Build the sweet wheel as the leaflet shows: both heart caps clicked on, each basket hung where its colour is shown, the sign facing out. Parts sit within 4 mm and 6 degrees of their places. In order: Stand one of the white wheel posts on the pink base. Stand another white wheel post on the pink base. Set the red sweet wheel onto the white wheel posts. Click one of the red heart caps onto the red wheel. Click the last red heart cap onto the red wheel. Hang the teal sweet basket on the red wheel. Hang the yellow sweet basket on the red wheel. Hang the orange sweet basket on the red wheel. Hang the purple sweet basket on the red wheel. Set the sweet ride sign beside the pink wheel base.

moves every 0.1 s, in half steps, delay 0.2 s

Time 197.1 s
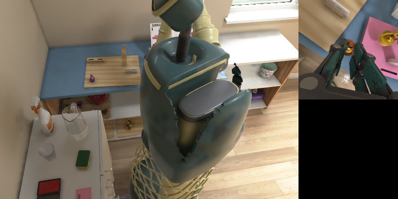C550 R511778553477587545589501545018e556622575

R603504513e606504509
R601504517e606500501
R600500523e610494492
R599494529e609480482
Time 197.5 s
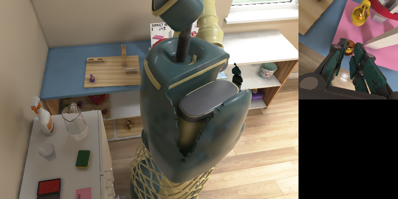C550 R534779556477586545589501545018e580623577

R593482536e600460469
R584468545500502498500
R567446549e530410443
R551428550500504498500e503392432
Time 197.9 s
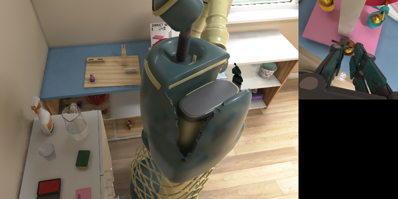C550 R554775564477586545589501545018e604615570

R529412545e496388423
R510404539500504498500e488392420
R489408531502504498500e468402424
R471418523502504498500e453416433
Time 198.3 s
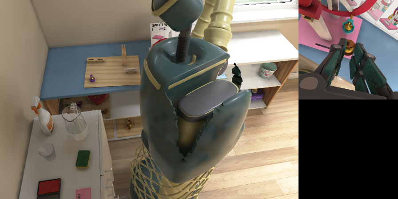C550 R562758574478587545590501543018e605592554

R464436516500504498500
R469456511
R483480506
R491494507
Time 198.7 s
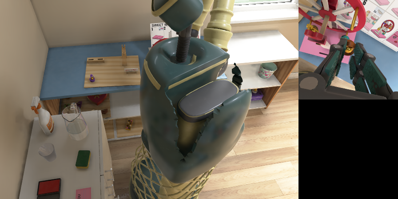C550 R556744578480587546591499541018e595577542

hold
hold
hold
hold
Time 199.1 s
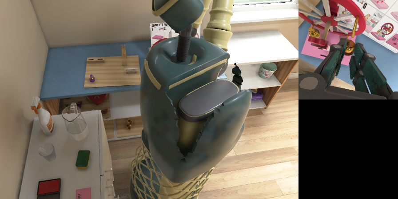C550 R555743579480587546591500541018e594577541

R500498504502500502500
R497498508
R495500512
R493500513
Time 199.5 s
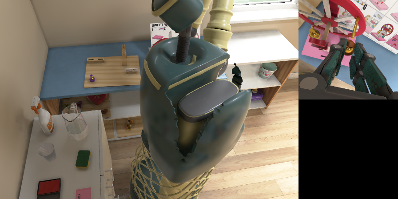C550 R555743580479586546591500541018e596577542

R492498519
R492498521
R492500521
R490500519
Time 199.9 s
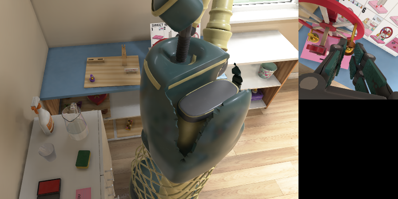C550 R553743584479586546591500541018e594577542

R492500515
R495502510
R495502506
hold
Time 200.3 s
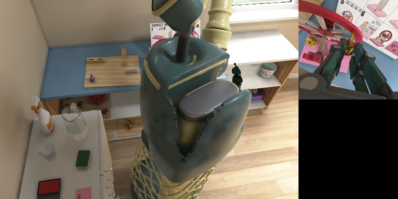C550 R551743587479586546591500541018e592578543

hold
R498498500
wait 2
R500500498500500500516
hold
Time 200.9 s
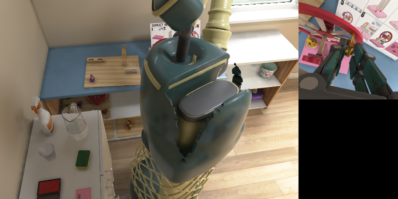C550 R551744588479586546591500541018e591578544

hold
R500498500
hold
Re480496500
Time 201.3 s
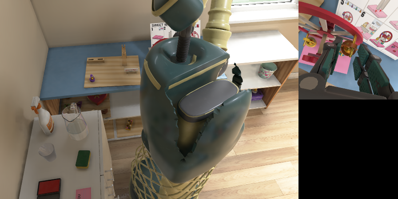C550 R551744587479586546591500541034e592578544

Re458492497
Re450492497
Re450492495
Re450494495
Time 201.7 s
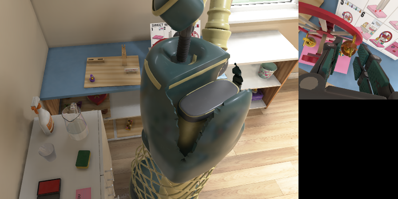C550 R551743588479586546591500541034e585577543

Re450496495
Re448496494
Re446496494
R498498500e444498494
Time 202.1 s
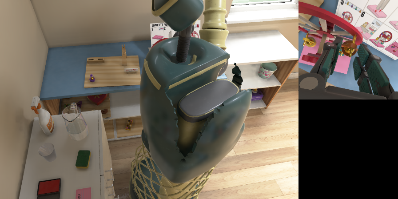C550 R551744587479586546591500541034e574575542

Re443500492
Re443502492
Re443504492
Re441506492
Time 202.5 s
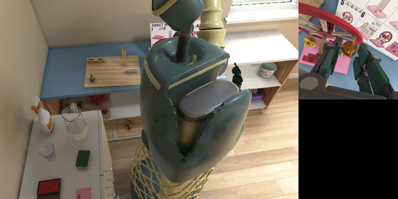C550 R551743588479586546591500541034e562575540

Re437506491
Re435510491
Re431512489
Re429514488
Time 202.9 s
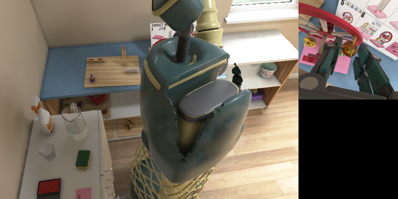C550 R551743587479586546591500541034e548576538

R500498500502500500500e427518488
Re425522486
Re423524486
R498498498e423526484
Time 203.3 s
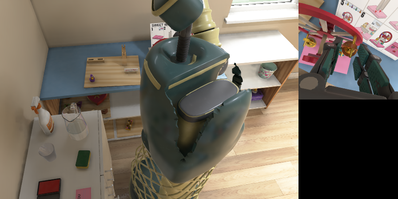C550 R551743588479586547591500541034e533580535

R501486492e452506477
R504470482e492478467
R488456481498496500500e513456453
R464452482496490498500e522446442
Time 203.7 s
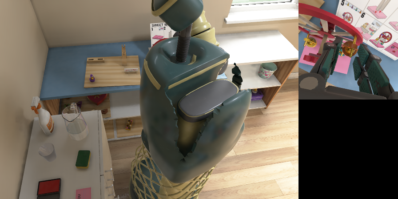C550 R551741586479586547591500540034e523581530

R435452483494484495500e523444434
R414456481492480497500e527446433
R406468478494482497500e518460444
R402484475494482497500e505474458
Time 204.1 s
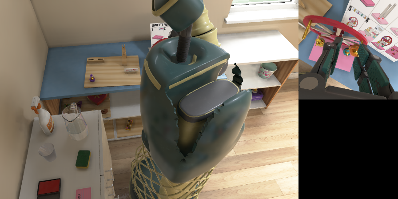C550 R541731582477588542587500548034e527569516

R396500473494484497500
R394512473494486497500
R396520473494486497500
R400524473494484497500e464516496
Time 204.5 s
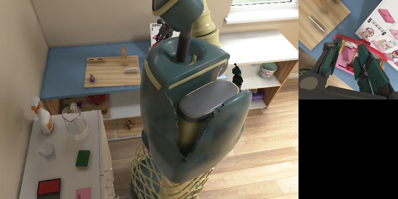C550 R520729577475590536581499559034e523567508

R400528475496484500500e460522500
R398532475496484500500e467522507
R398532475496484498500e472524513
R402532475496486498500e474524517
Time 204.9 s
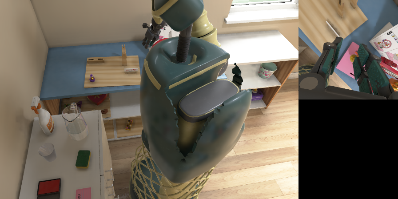C550 R497735571473592530574500568034e515571508

R404534476494486497500e476528522
R404536474494484497500e477530528
R402536475496486498500e482532534
R404536476496486496500
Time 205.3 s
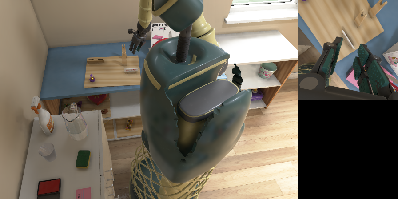C550 R476742565473593523566500575034e509577512

R406536476496486496500
R406536478498486498500
R404536478498486498500
R402536475496488498500
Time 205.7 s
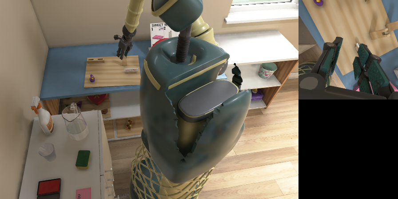C550 R454750560474595518557500582034e507586523

R404536478496488498500
R406538478498488498500e479568548
R406540478498490498500e470572539
R406544478498490498500e461574528
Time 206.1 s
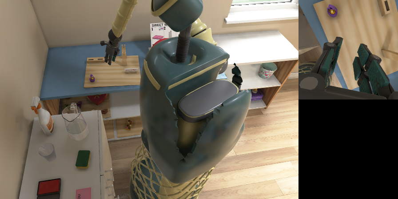C550 R433759555475596514549500587034e504600535

R414550481498492500500e454574517
R427556486500494500500e455572509
R449552492e461560504
R470546499e470544499
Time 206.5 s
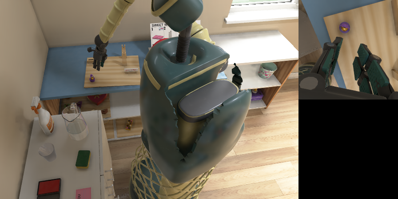C550 R413769550477597511543500590034e495617541

R486530500500498502500e480526496
R496514500e490508495
Re494502495
R500500500
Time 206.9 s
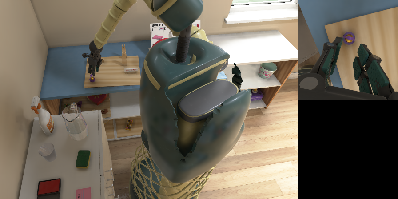C550 R407778550477597510542500591034e491624541

hold
hold
hold
hold
